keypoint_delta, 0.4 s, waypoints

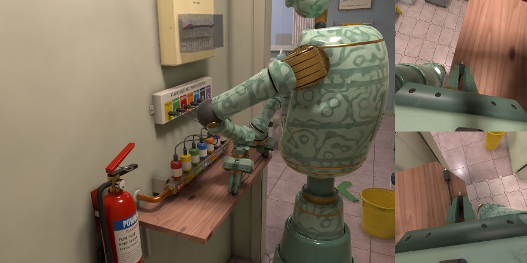R 298 597 1466, 27 81 52, 88 0 -47, 12. L 110 597 1122, -25 81 -53, -91 0 42, 12. Base. Camera 615, -1 31 95, 100 4 0

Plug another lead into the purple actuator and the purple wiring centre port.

R486412512476526458450532462 L547387539503522547475522547 B500500500
